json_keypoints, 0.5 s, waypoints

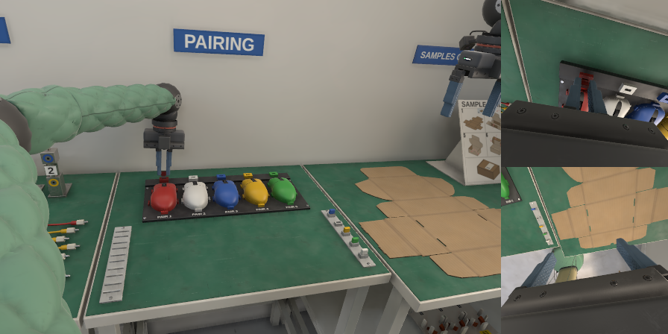R 644 -439 332, 0 0 -100, 0 -100 0, 110. L 982 211 48, -15 7 -99, -3 -100 -6, 14. Base. Camera 123 217 494, 85 -27 -45, -26 -96 8
{"right": {"points": [644.6, -439.0, 451.6, 644.4, -373.8, 331.7, 644.5, -503.8, 331.5]}, "left": {"points": [999.1, 202.9, 166.4, 981.0, 194.0, 46.9, 982.2, 227.7, 49.0]}, "base": [0.0, 0.0, 0.000]}

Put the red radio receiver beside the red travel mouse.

{"right": {"points": [644.1, -439.4, 451.8, 643.8, -374.1, 332.0, 643.9, -504.1, 331.7]}, "left": {"points": [988.2, 206.6, 164.2, 980.6, 199.6, 44.2, 981.2, 219.7, 44.7]}}
